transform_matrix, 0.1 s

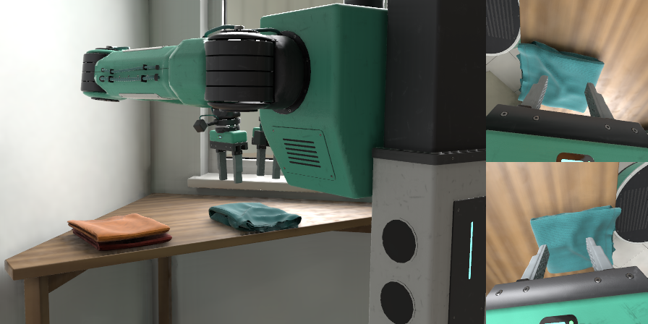R 572 -176 127, 0 7 -100, -100 0 0, 61. L 571 -53 126, -1 -7 -100, 100 0 -1, 61. Base. Camera -726 777 347, 83 -55 -12, -56 -83 1
right matrix: -0.005 -1.000 -0.004 0.572 -0.998 0.005 0.068 -0.176 -0.068 0.005 -0.998 0.127; gripper: 0.061
left matrix: 0.001 1.000 -0.009 0.571 0.998 -0.002 -0.067 -0.053 -0.067 -0.009 -0.998 0.126; gripper: 0.061
base: 0.000 0.000 0.000

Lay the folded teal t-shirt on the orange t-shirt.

right matrix: -0.006 -1.000 0.000 0.601 -0.998 0.006 0.067 -0.177 -0.067 0.001 -0.998 0.123
left matrix: 0.001 1.000 -0.008 0.599 0.998 -0.001 -0.067 -0.054 -0.067 -0.007 -0.998 0.122
